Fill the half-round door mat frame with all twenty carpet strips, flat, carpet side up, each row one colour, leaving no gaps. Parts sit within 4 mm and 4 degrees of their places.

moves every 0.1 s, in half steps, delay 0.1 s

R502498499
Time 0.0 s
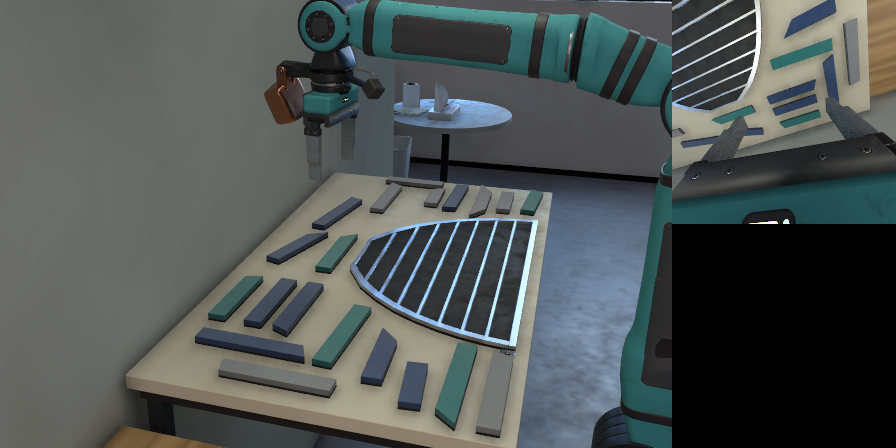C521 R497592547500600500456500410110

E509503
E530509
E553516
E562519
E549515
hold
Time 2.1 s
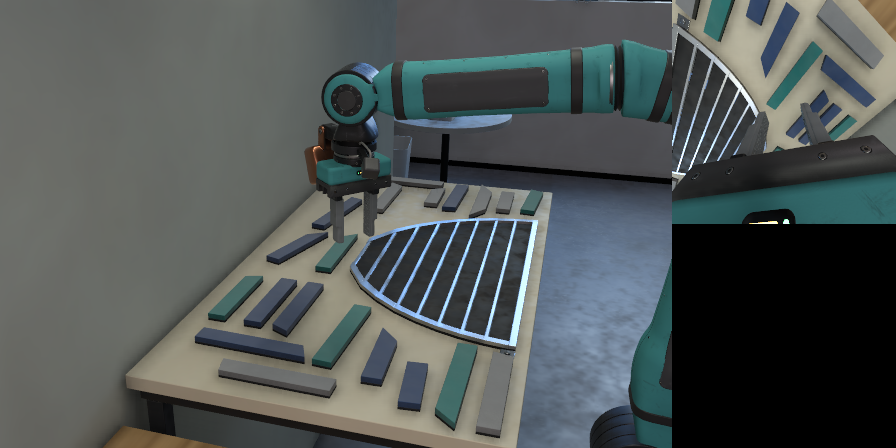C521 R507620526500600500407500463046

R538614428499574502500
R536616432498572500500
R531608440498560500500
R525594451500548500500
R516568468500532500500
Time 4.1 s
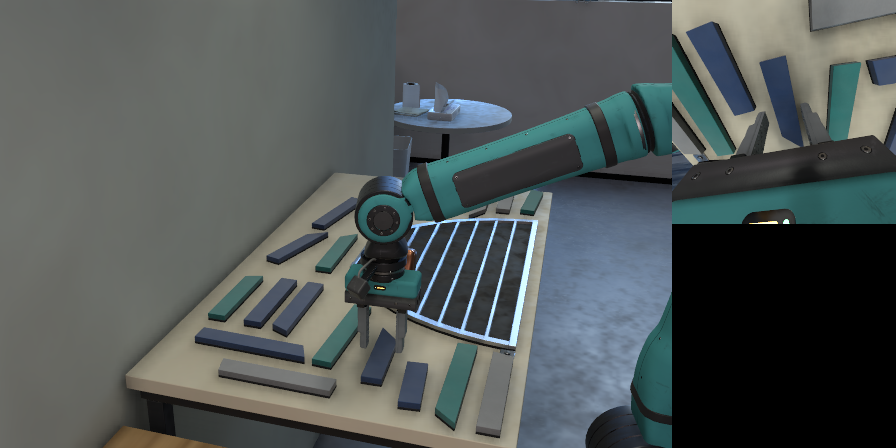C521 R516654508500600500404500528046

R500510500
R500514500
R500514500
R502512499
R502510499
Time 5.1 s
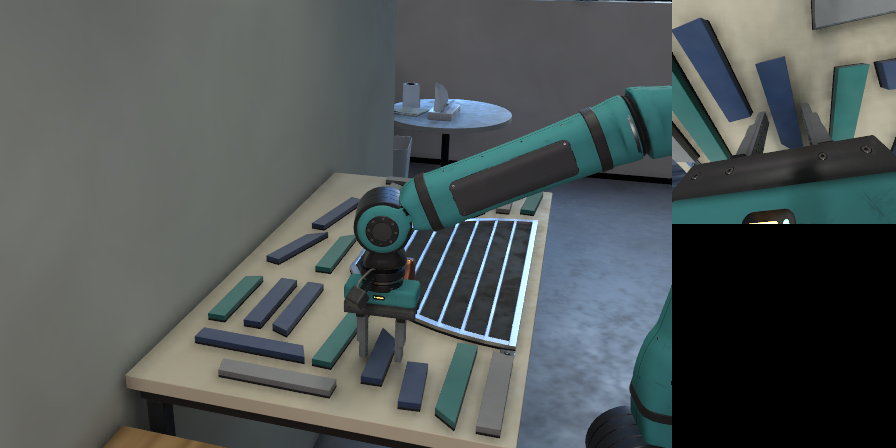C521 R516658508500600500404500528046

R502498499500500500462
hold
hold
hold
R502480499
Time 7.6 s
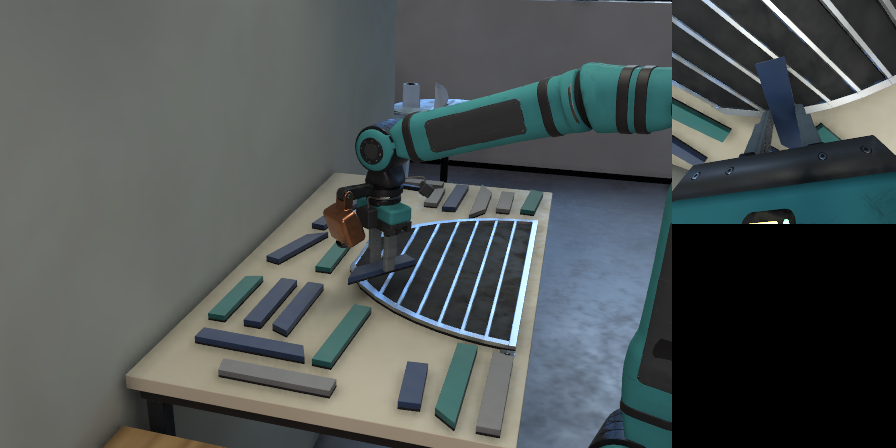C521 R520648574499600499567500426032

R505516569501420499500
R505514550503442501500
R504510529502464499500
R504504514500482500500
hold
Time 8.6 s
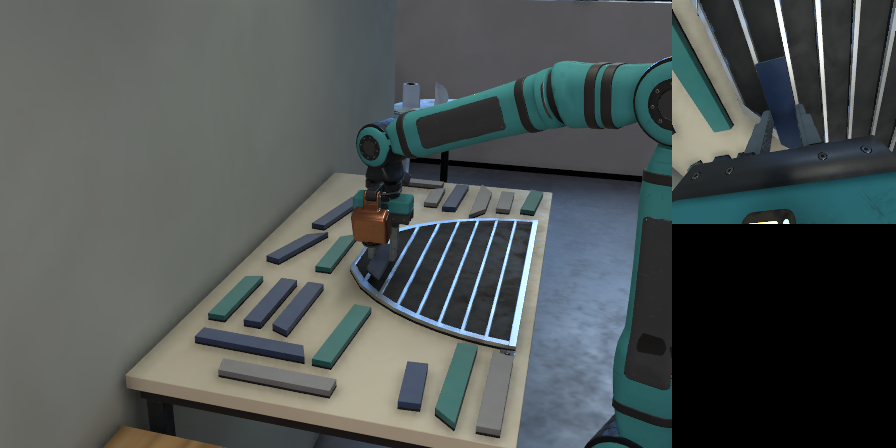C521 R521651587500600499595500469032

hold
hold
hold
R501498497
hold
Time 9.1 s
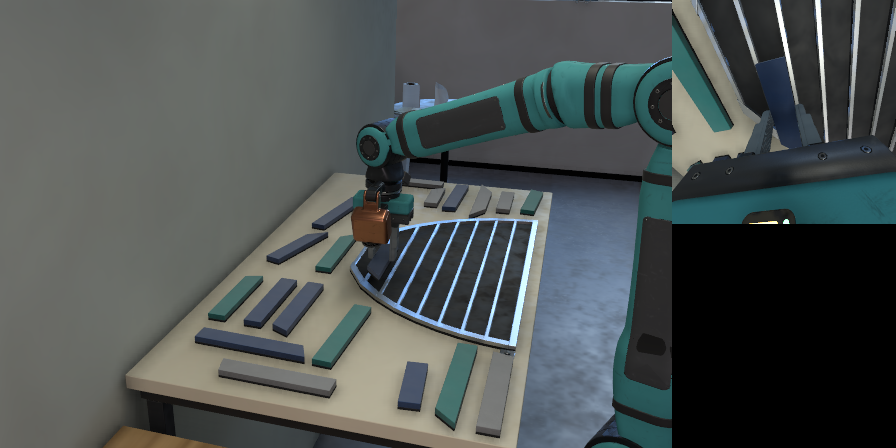C521 R521651587500600499595500469032

hold
hold
R499506498503500501500
R499514496
R501518496
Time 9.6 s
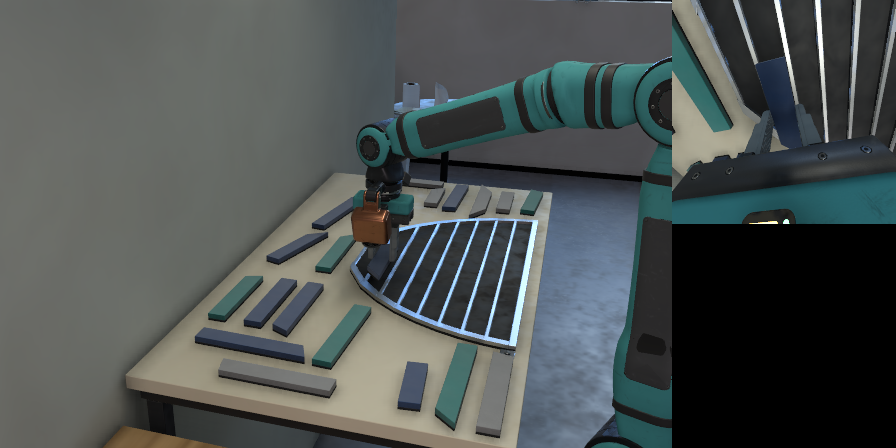C521 R521652587500600500595500469032

R501518497
R501516497
R501516497
R501512497
R502508499
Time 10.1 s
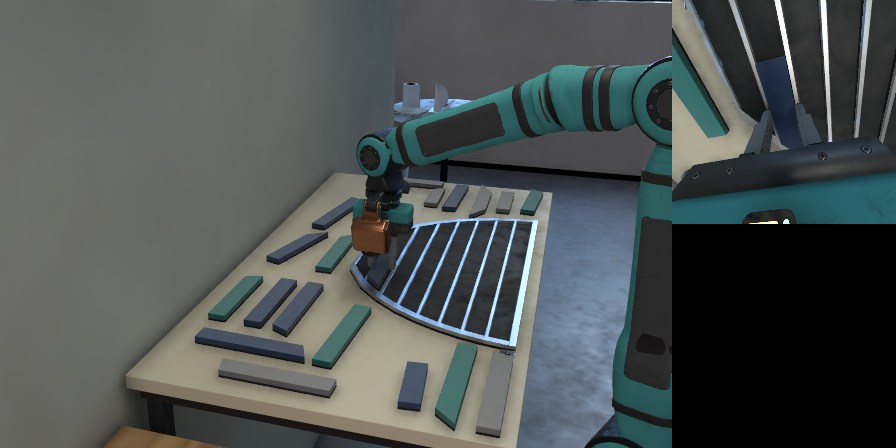C521 R521656587499600500595501469032

hold
hold
hold
R502500499500500500514
R502500499500500500507
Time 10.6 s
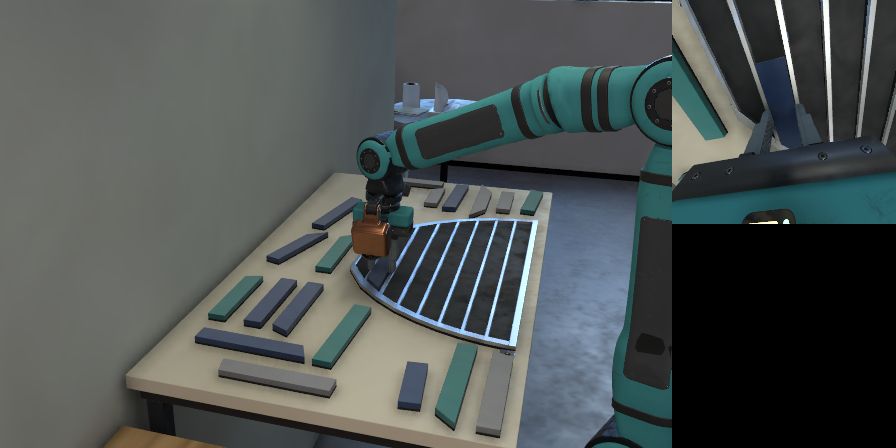C521 R521657587499600500595501469032

hold
R499498498
R499490498
R499476498
R493460504502502499507
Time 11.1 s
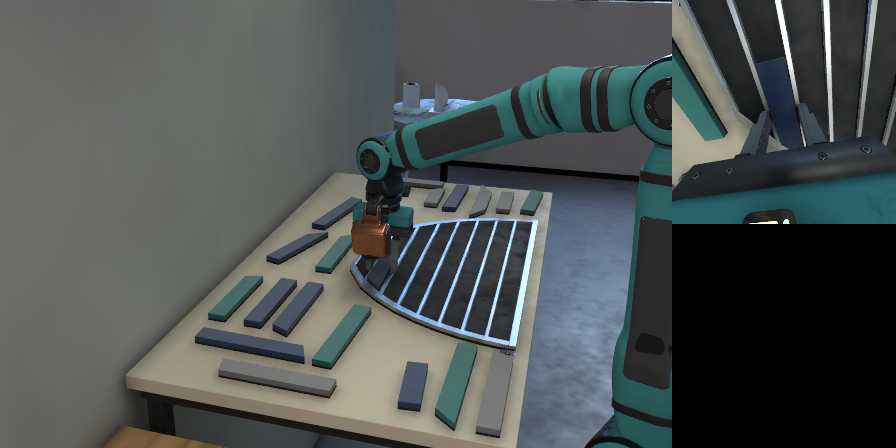C521 R521657587499600500595500469039

R478450516502504499500
R450452535500510500500
R419460559500516500500
R394474578500520500500
R380486589500522500500
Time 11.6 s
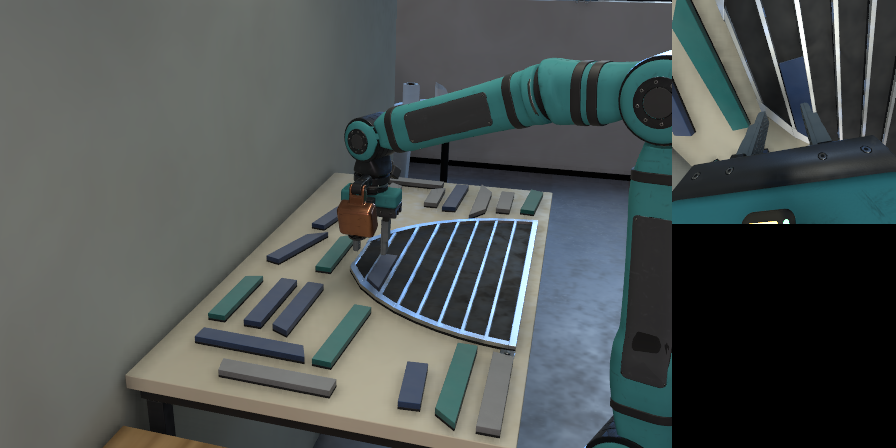C521 R511647594500600500593500463046

R378500591500524500500
R378512589500524500500
R390524579500522500500
R408534565501518502500
R435534547501512502500
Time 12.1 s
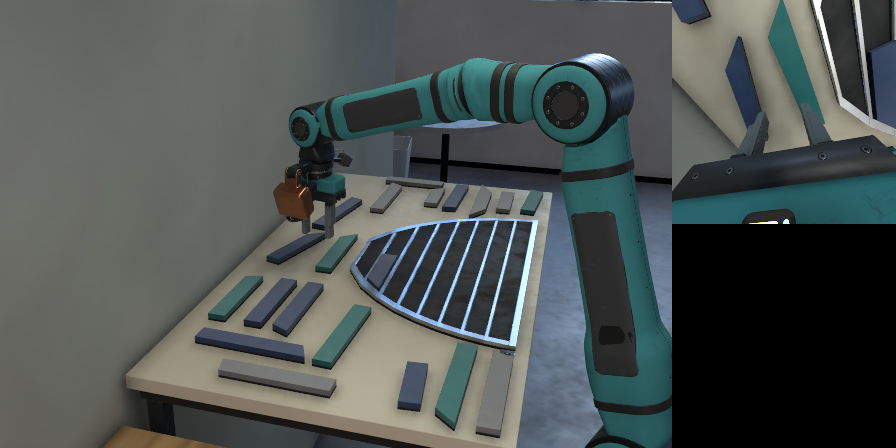C521 R485649614501600499585499447046

R459526529501508502500
R480514513
R492504503
hold
hold
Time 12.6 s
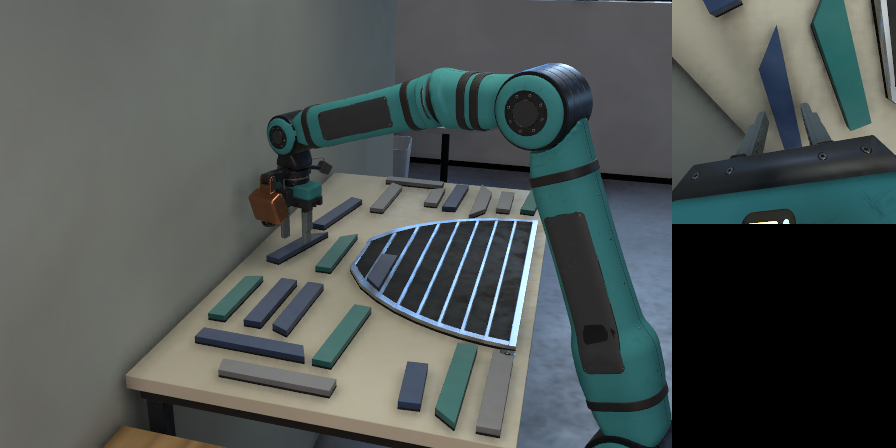C521 R477654619500600500582500443046

hold
hold
hold
hold
R500502500
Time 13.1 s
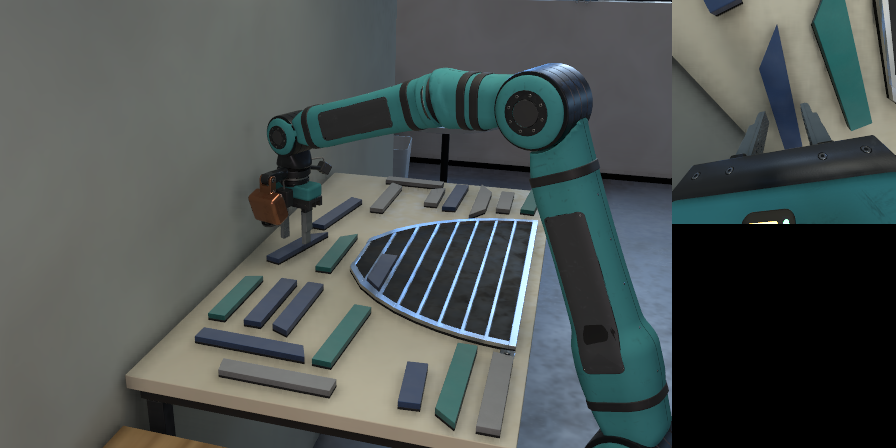C521 R477654619500600500582500443046

R500508500
R500512500
R502512499
R502510499
R500510497
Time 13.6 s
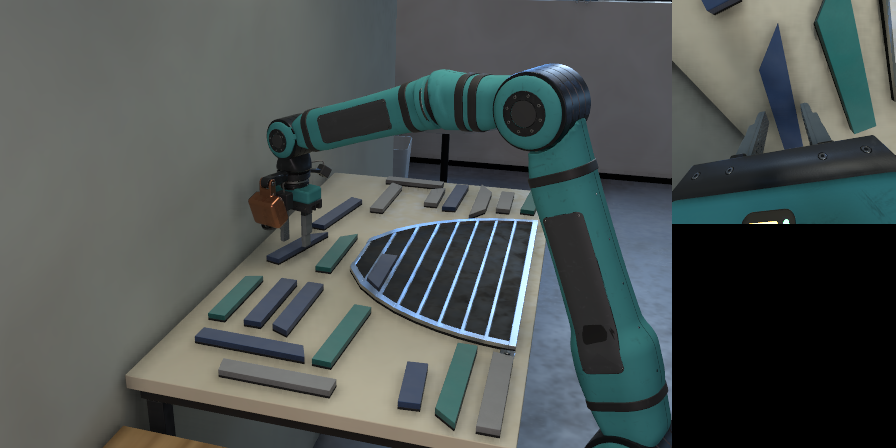C521 R477657620500600500582500443046

R500506497
R500504497
hold
R502498499501500502460
R502496499501500502460
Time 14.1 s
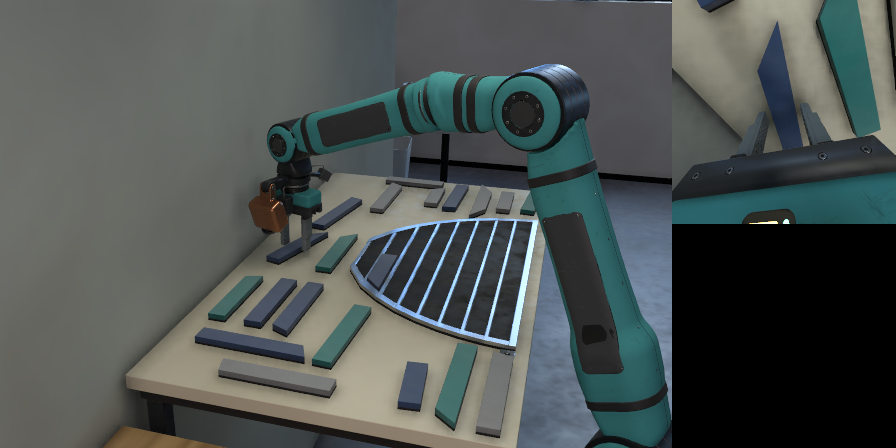C521 R477658620500600500582500443046

R500496497500500500460
R500498497
hold
hold
R502480499
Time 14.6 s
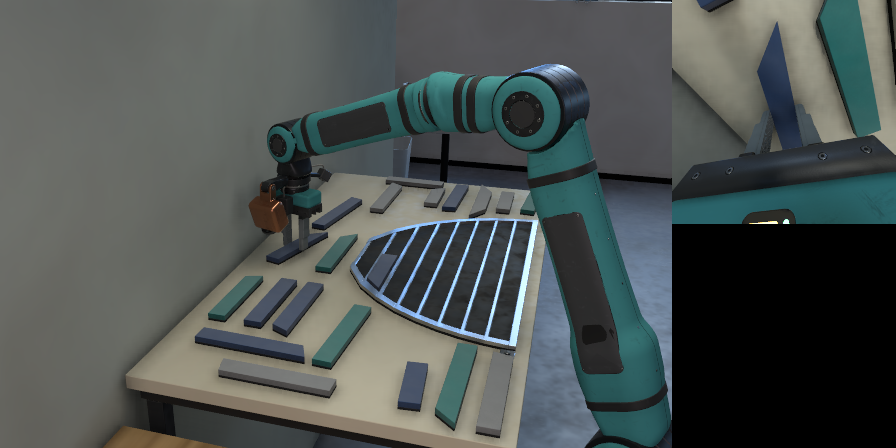C521 R477658620500600500582500443032

R503462498
R516448499501498502500
R536450499500496500500
R570458503500490500500
R597468504500486500500
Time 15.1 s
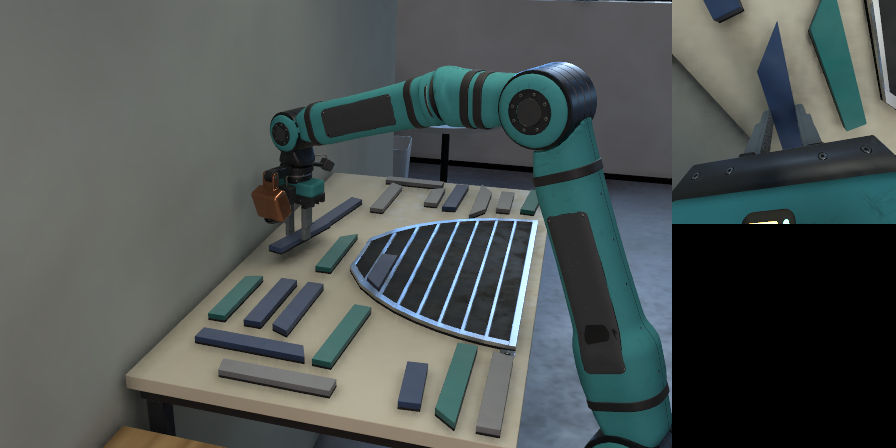C521 R481651620500600500583500444032

R619478506502482499500
R626484506502480499500
R629492506501480497500
R628498506499480498500
R625504505499482498500
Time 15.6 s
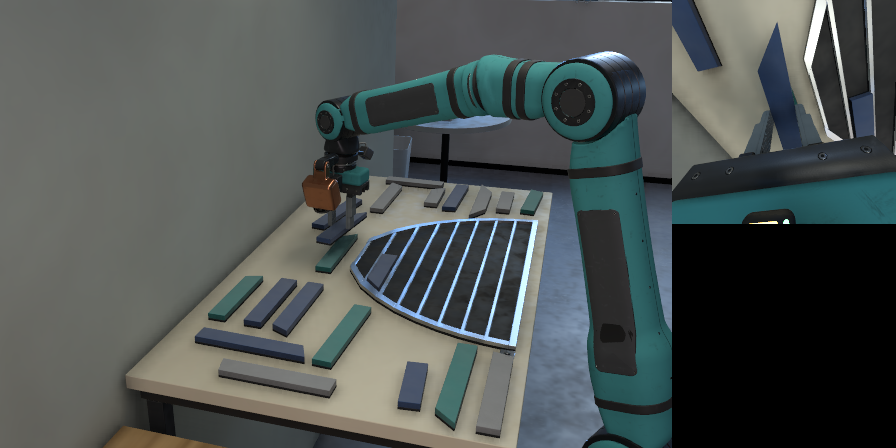C521 R507647621499600500590500457032

R619508505500482500500
R604514504502484499500
R583516504501488497500
R556514501501492497500
R532508500
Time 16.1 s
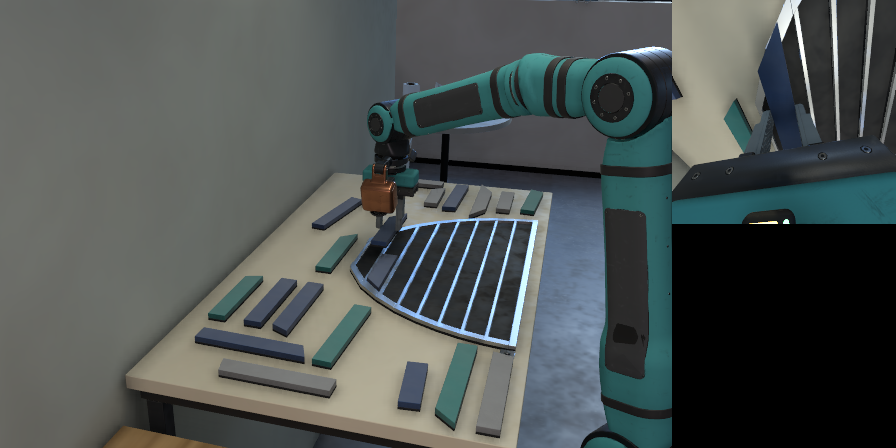C521 R530650623500600500595500468032

R515502499
hold
hold
hold
hold
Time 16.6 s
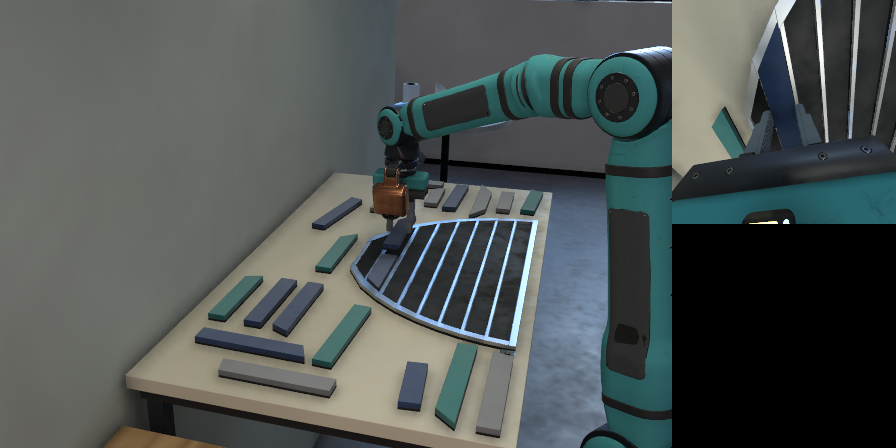C521 R533651623500600500595500469032

hold
hold
R501504497
R501512497498500501500
R501514496
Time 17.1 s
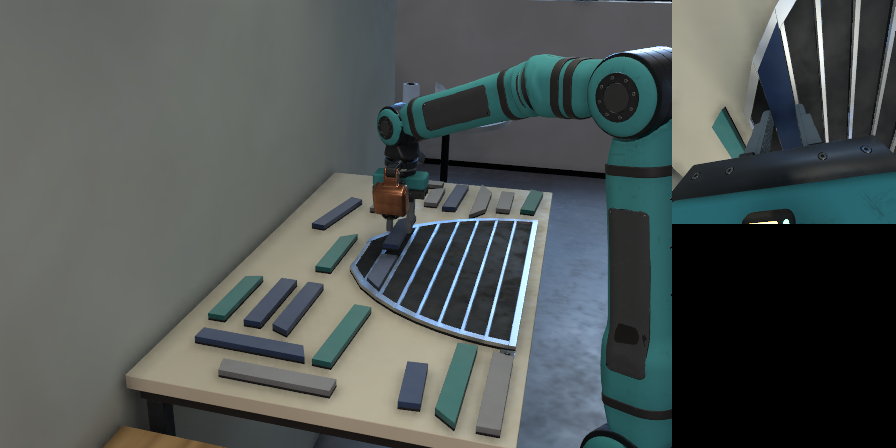C521 R533652623500600500595500469032

R500510494
R499504492
R499502492
R500502494
hold
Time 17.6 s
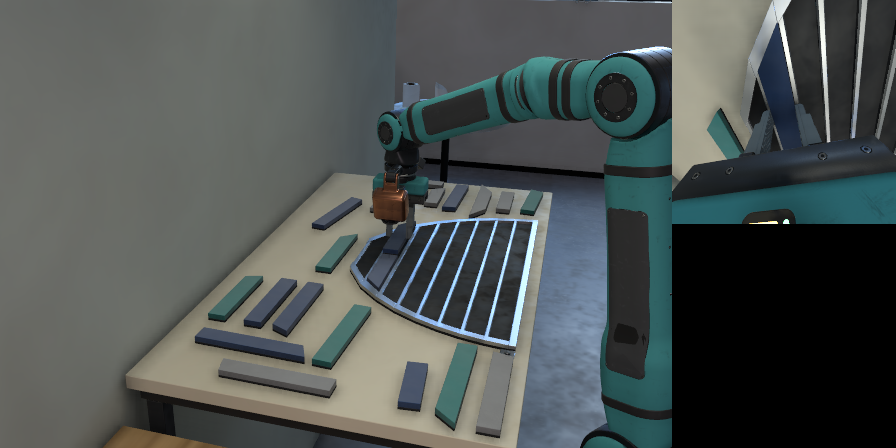C521 R533654622500600499595500469032

R501502497
R501502497
R501506497
R500508500
R500508500
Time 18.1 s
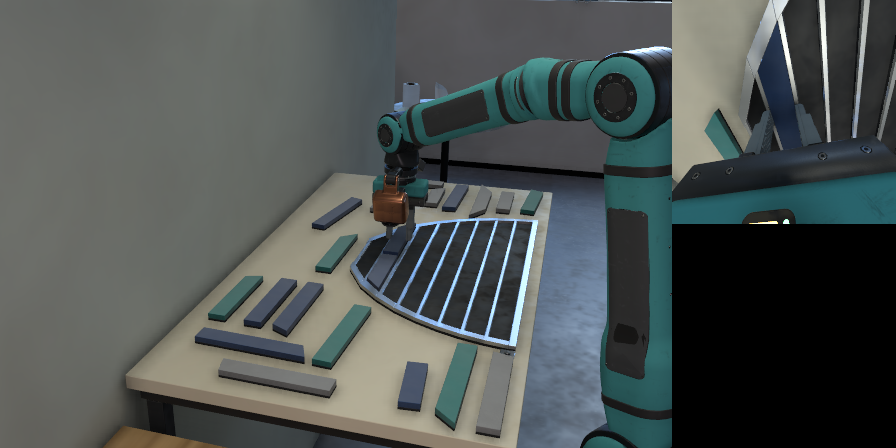C521 R533655622500600499595500469032

R500508500
hold
R501500497
hold
hold
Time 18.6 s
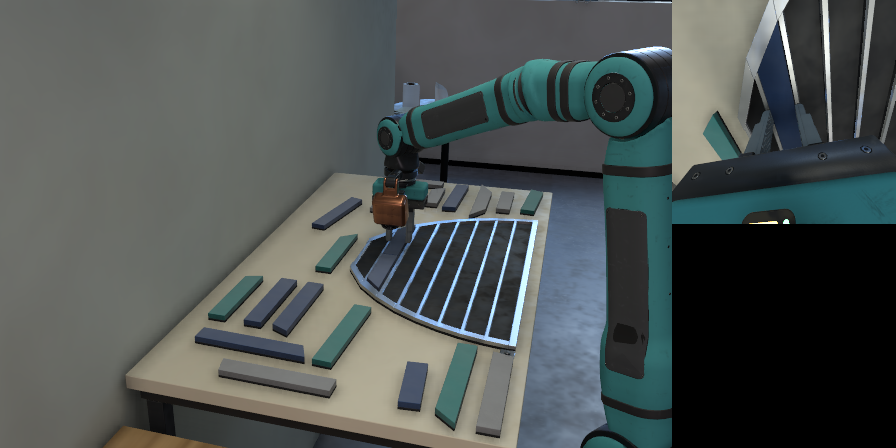C521 R533656622500600499595500469032

R501498497
hold
hold
hold
hold
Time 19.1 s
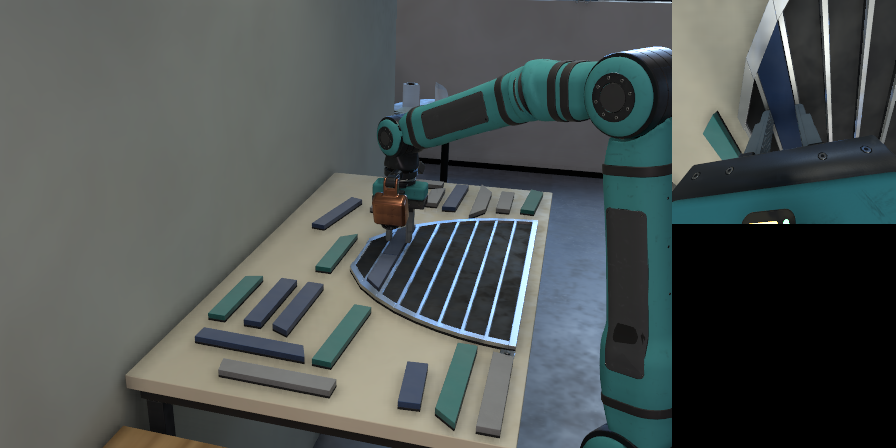C521 R533656622500600499595500469032

hold
hold
hold
R501498497500500500514
R501498497500500500507
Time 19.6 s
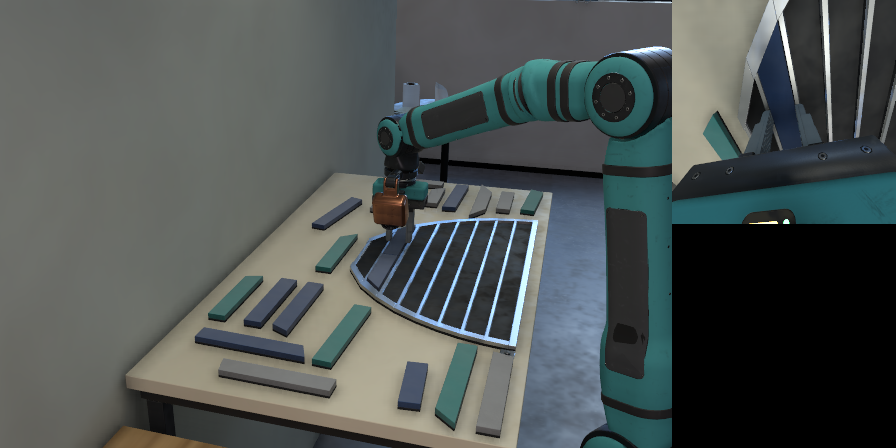C521 R533656622500600499595500469032

hold
hold
R499494498
R499482498
R501468502499500498507
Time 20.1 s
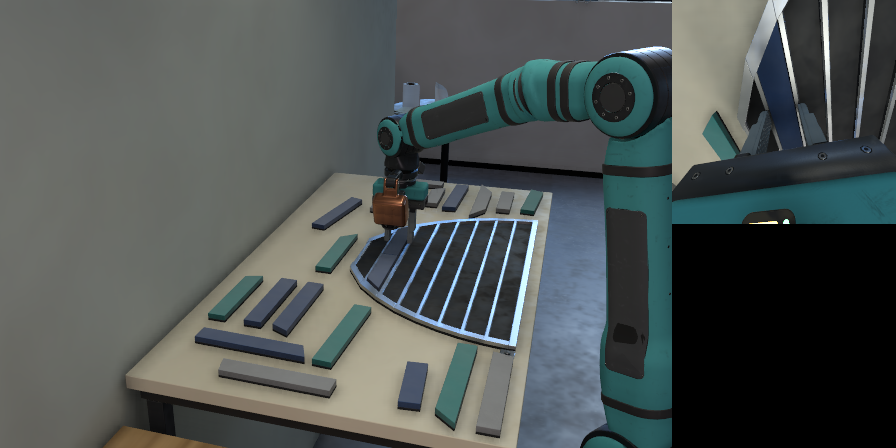C521 R533656622500600499595500469039

R501456516
R500454540
R500460578
R500468609503502501500
R500478630
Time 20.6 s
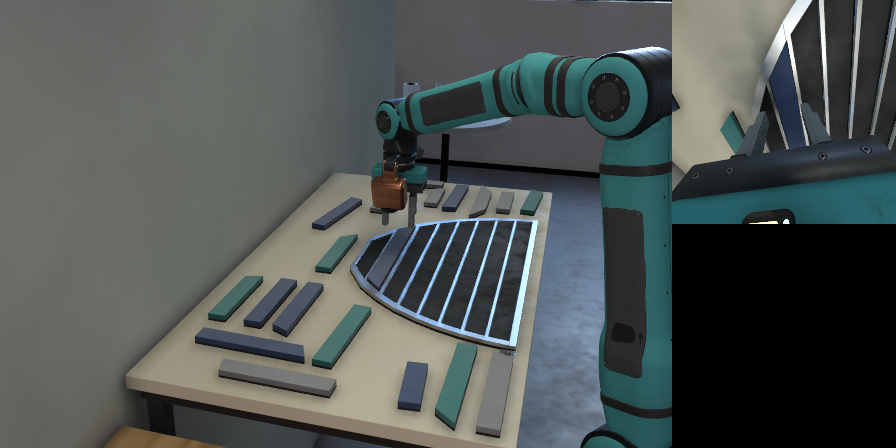C521 R533648631501600499595499469046

R499484637
R500492639
R501496641502502499500
R500500639
R498504640
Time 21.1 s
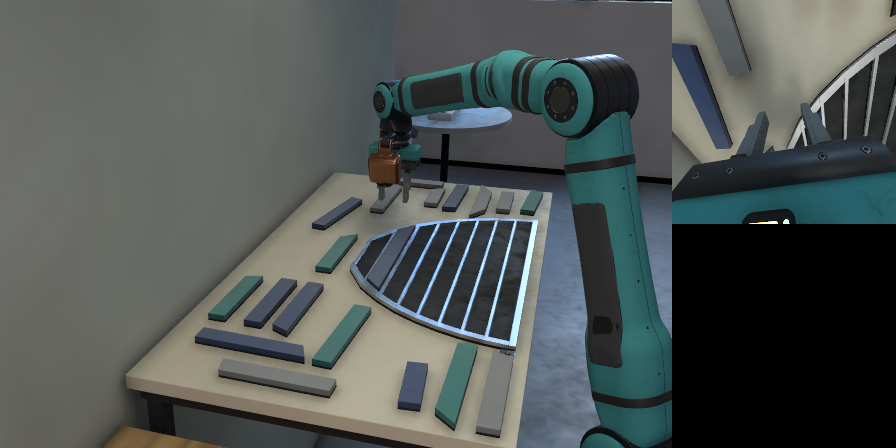C521 R532646663500600499595500468046

R498514636502502499500
R500524629
R499532608503502501500
R500534585
R500526553
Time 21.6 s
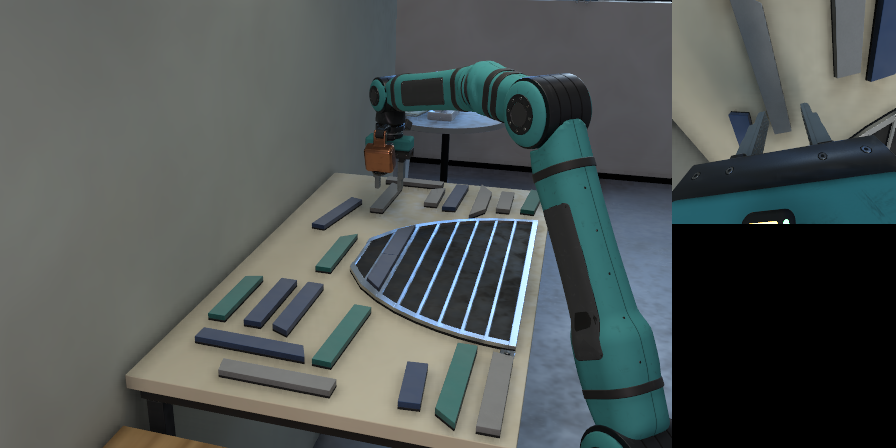C521 R532651691500600499594500467046

R500516530
R500506511
R501500504
hold
hold
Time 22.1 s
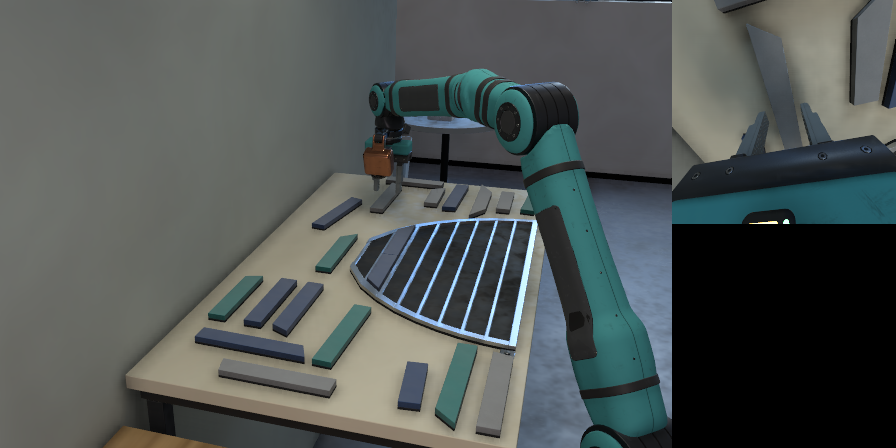C521 R532654697500600500594500467046

hold
hold
hold
hold
hold
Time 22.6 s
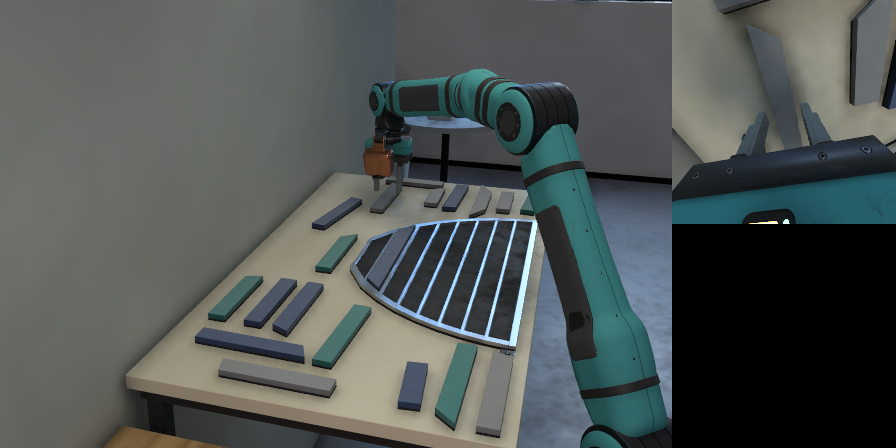C521 R532654697500600500594500467046

hold
R499494496
hold
hold
hold
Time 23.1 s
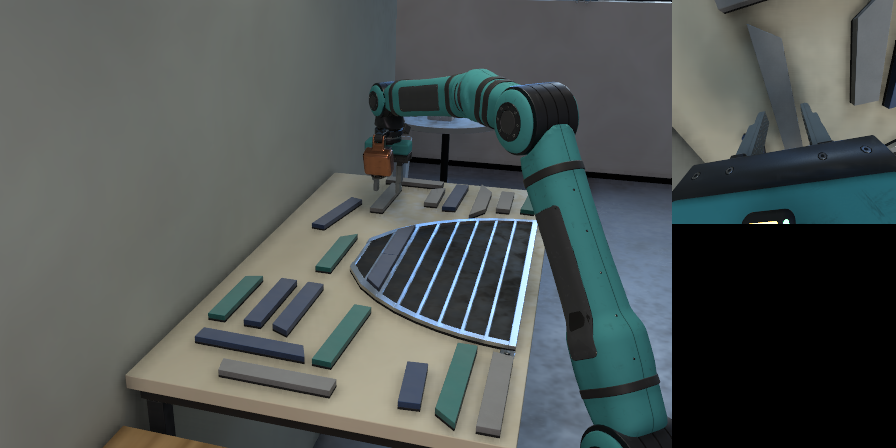C521 R532654697500600500594500467046

R501498497
R501504497500502500500
R501508497
R501512497
R501510497
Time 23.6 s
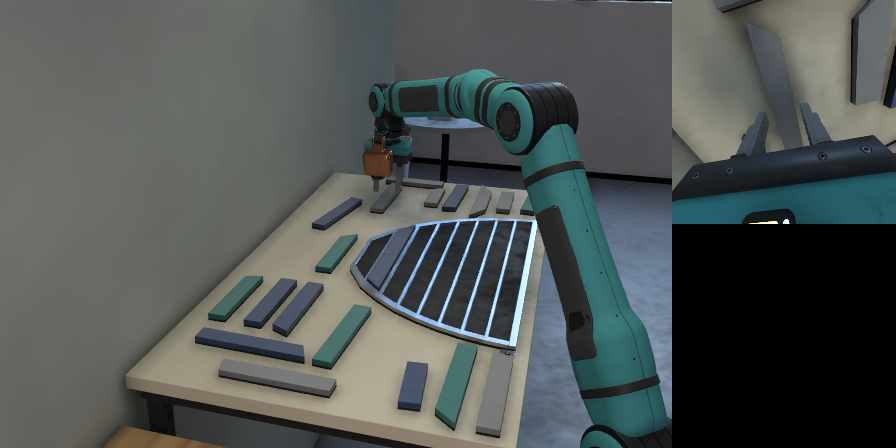C521 R532655697500600500594500466046

R501510497
R501508497
R501506497
R501504497
hold
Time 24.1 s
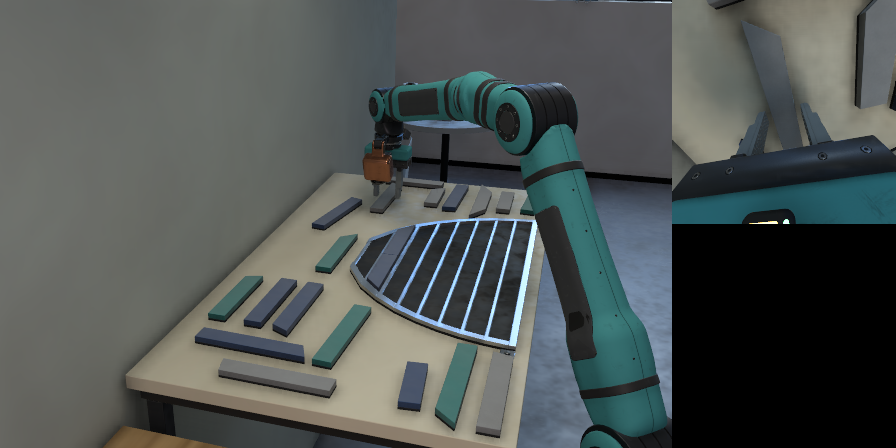C521 R532658697500600500594500466046

hold
hold
R501496497500500500460
R501496497500500500460
R501496497500500500460
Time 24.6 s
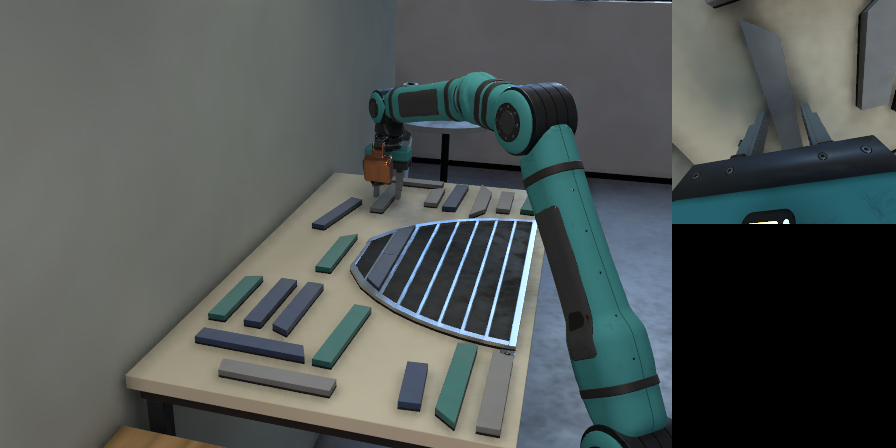C521 R532658697500600500594500466033

hold
hold
hold
R499478498
R501462496500502500500
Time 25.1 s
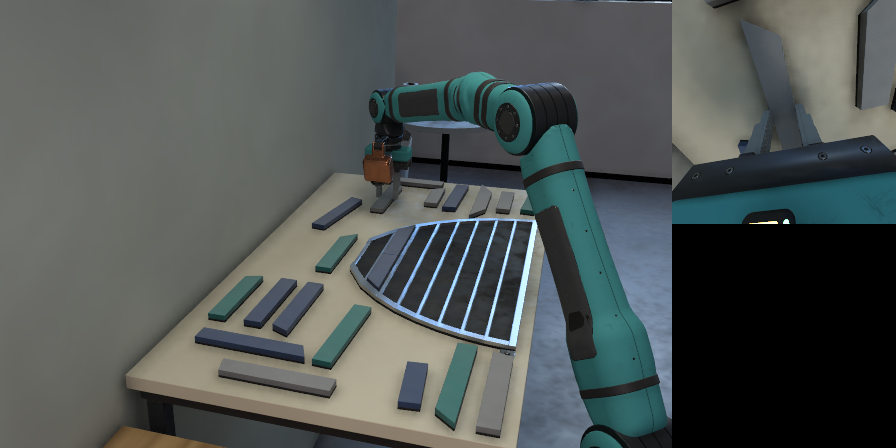C521 R532658697500600500594500466032

R501448480500512500500
R504450458500528500500
R504456421500554500500
R505466388500576500500
R506476366500590500500
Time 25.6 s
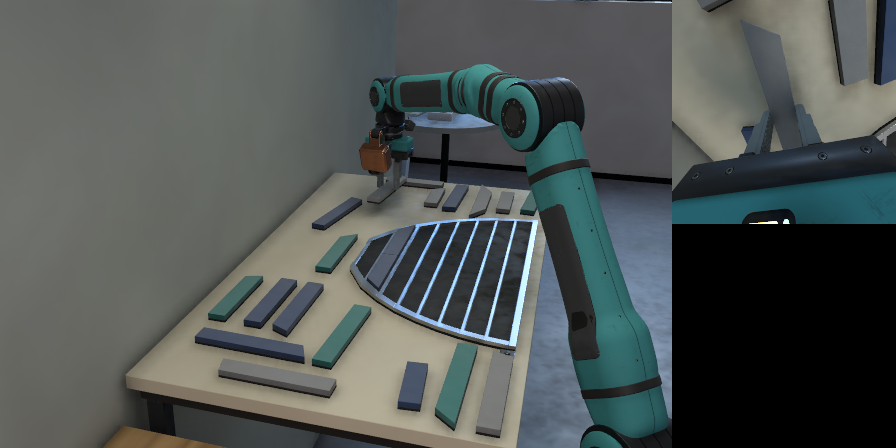C521 R532649688500600500584500446032

R508484357500596500500
R509492356499600501500
R508494354499600502500
R510496356499602502500
R508496355500600500500
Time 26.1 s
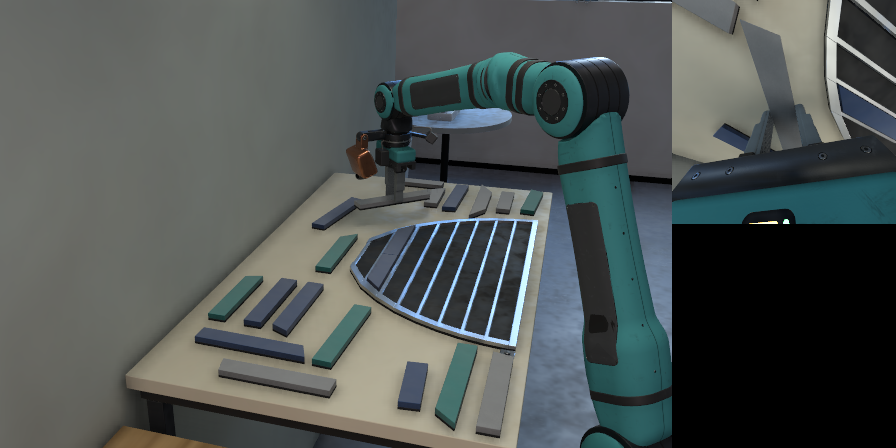C521 R534647657500600500524500403032

R508496355498600500500
R507496354498600500500
R507496355498602500500
R507496355500602500500
R508496355500600500500
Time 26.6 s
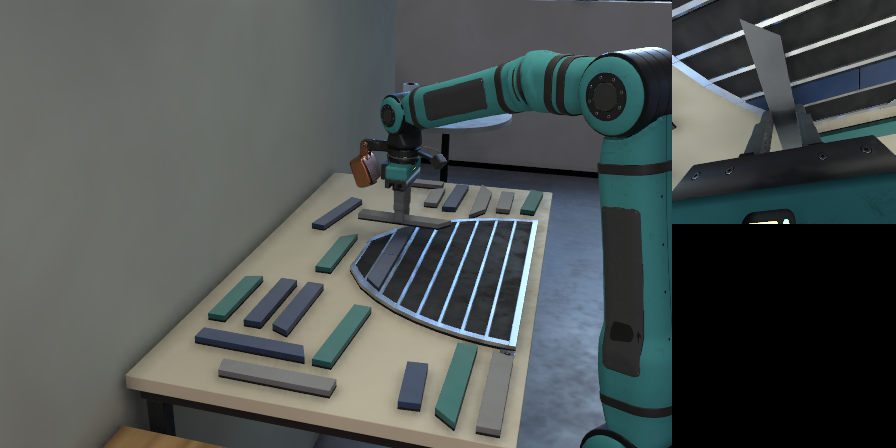C521 R535647625500600500448500414032

R509496355500600500500
R509498356500600500500
R507500356499600502500
R508504360499598502500
R507508365498594499500
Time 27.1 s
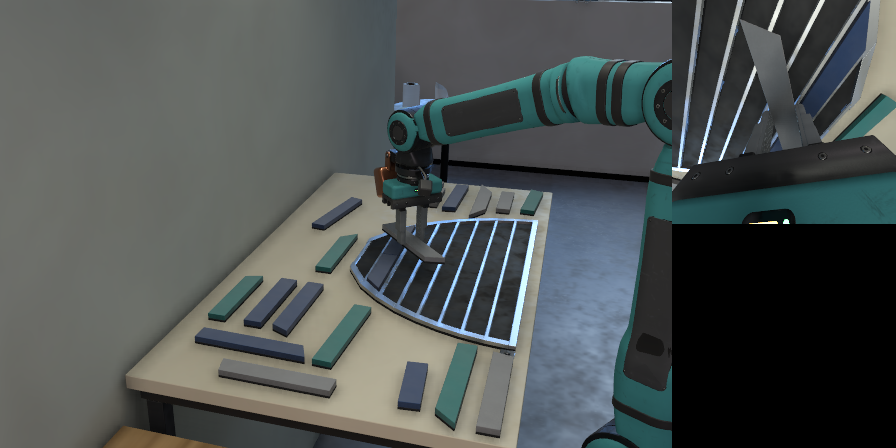C521 R537647593500600501403500475032

R506512385498580500500
R504514408498564500500
R504512439498544500500
R503508465498526500500
R502504485500512500500
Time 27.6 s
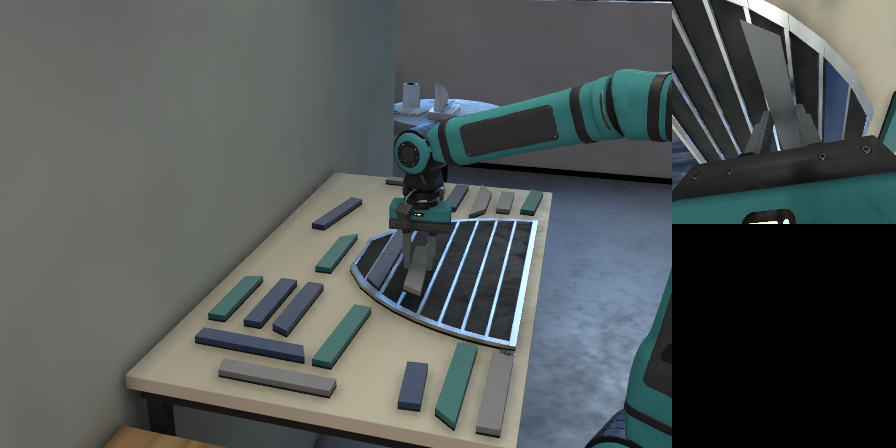C521 R538650572500600500404500528032

R500500494
hold
hold
hold
hold
